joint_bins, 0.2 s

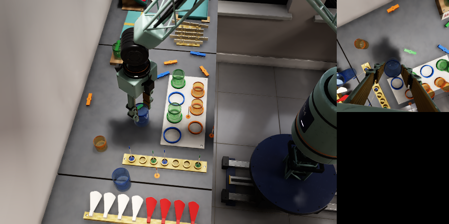R joints -9 43 99 0 37 40, 824 129 955, 1 1 -100, -52 -85 -1, 61. Torso joints 159. Base. Camera 650 799 1979, 5 -55 -84, -99 -10 0

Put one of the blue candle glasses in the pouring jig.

135 117 141 128 125 127 81 128 128 128 128
